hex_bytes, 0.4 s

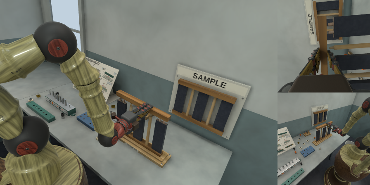R 89 529 791, 61 0 79, -2 100 2, 25. Base. Camera 812, 4 48 88, 100 -9 0

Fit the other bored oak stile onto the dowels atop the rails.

7FA8257EE800800800FEA800800800
